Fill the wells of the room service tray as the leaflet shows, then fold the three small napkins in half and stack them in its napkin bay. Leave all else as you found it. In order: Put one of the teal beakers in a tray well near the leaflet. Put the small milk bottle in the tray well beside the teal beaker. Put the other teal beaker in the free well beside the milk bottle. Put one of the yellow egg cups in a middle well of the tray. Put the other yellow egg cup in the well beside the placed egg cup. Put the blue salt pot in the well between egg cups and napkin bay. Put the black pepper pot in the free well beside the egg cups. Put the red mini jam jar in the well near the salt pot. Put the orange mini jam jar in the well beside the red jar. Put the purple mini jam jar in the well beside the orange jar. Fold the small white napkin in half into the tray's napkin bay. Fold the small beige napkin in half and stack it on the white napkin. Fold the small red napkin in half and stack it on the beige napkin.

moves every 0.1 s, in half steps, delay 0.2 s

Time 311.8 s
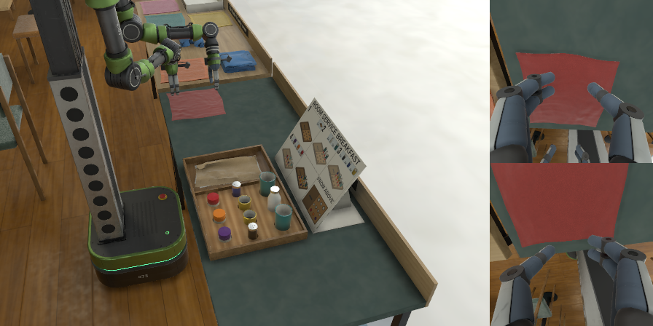C539 R415760704500600498523498403049t500466646i512533647m488533647e390691607 L462760716500600501523501403050t500534645i512467646m488467646e376690711

hold
hold
R499498498
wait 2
R498506497 L499506498
R499516496 L499516498
R499530496 L499530498
R499538496 L498538497
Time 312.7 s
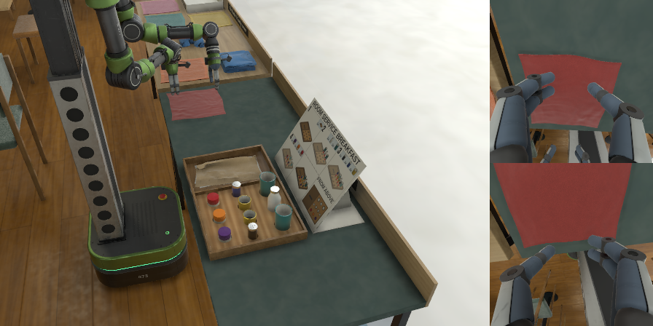C539 R416761703500600498523498403049t500466646i512533647m488533647e390691607 L463761716500600501523501403050t500534645i512467646m488467646e376690711

R498546497 L498544497
R498548497 L498548497
R498550497 L496550498
R498548497 L496550498
R498546497 L498546497500500500500
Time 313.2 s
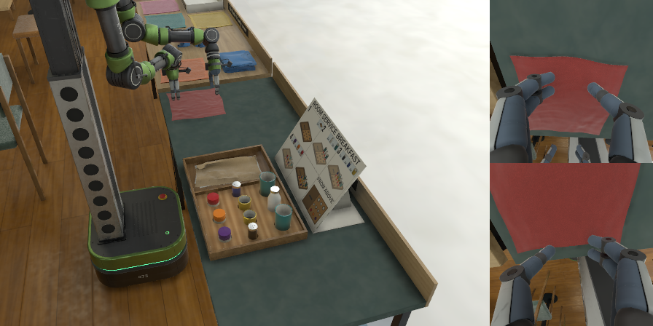C539 R416769703500600498523498403049t500466646i512533647m488533647e391691609 L463769715500600501523501403050t500534645i512467646m488467646e378690712

R499544496 L498542497
R499538496 L499536498
R499530498 L498528497
R499520498 L499520498
R499514498 L499512498
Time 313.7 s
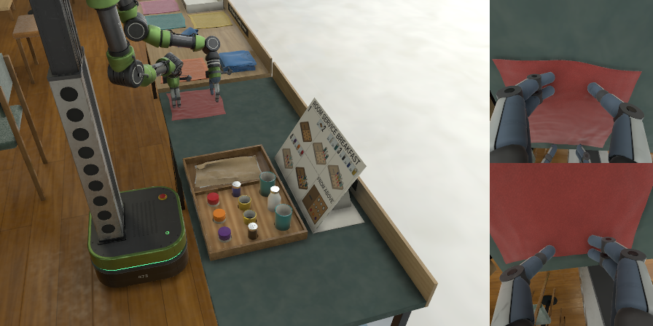C539 R416778703500600498524498403049t500466646i512533647m488533647e392690611 L462778715499600501523501403050t500534645i512467646m488467646e381689712

hold
hold
L499500498
hold
hold
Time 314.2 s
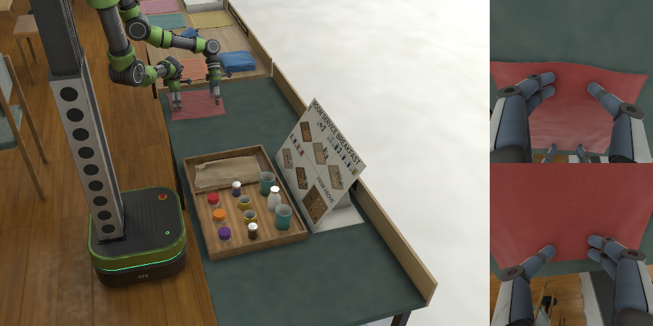C539 R416780703500600498523498403049t500466646i512533647m488533647e392690612 L462780715500600501523501403050t500534645i512467646m488467646e382689713

hold
L497500499
R496502498 L497502499
L497504499
R499504498 L499506498
R499502498 L499506498
R499502498 L499506498
R499502498t500499499 L499506498
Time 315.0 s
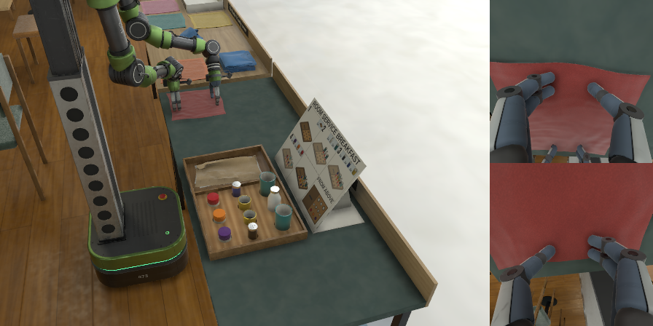C539 R416781703500600498523498403049t500466646i512533647m488533647e392690612 L462781715500600501523501403050t500534645i512467646m488467646e382689713

R499504498
hold
L497504499t500501501
R499504498 Lm500501501
Lt500502501
Rt500499501
Rm500501500 Lm500501500
